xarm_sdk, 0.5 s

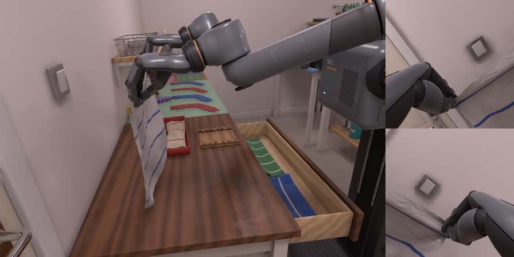R 743 -21 1190, 57 2 -82, 82 2 57, 0, tips 13 42 123, 23 45 123, 6 52 127, -13 47 121. L 735 244 1172, 55 -5 -83, -84 -4 -55, 0, tips 16 -43 123, 24 -51 125, 6 -49 124, -13 -48 121. Base. Camera 632 783 1325, -1 -91 -41, -100 5 -8
right.set_servo_cartesian([743.0, -21.3, 1190.4, 145.3, -0.2, 91.5])
right.set_gripper_position(0)
right.move_thumb(13.2, 42.2, 123.3)
right.move_index(23.3, 45.3, 123.1)
right.move_middle(5.6, 52.2, 127.0)
right.move_ring(-12.6, 47.3, 120.9)
left.set_servo_cartesian([734.9, 244.0, 1171.9, -146.7, -3.6, -89.3])
left.set_gripper_position(0)
left.move_thumb(15.9, -43.1, 123.2)
left.move_index(23.8, -50.6, 125.0)
left.move_middle(5.6, -48.6, 123.9)
left.move_ring(-12.6, -47.6, 121.2)
base.move(0.0, 0.0, 0.0)

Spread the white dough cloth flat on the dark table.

right.set_servo_cartesian([747.7, -19.6, 1185.2, 145.2, -0.1, 91.4])
right.move_thumb(20.7, 71.2, 109.1)
right.move_index(22.3, 32.2, 116.9)
right.move_middle(5.6, 38.5, 119.8)
right.move_ring(-13.0, 47.2, 120.9)
left.set_servo_cartesian([738.7, 248.5, 1182.9, -145.6, -0.1, -88.4])
left.move_thumb(21.1, -70.8, 109.4)
left.move_index(21.9, -31.7, 116.3)
left.move_middle(5.6, -40.6, 119.3)
left.move_ring(-13.1, -47.5, 121.3)
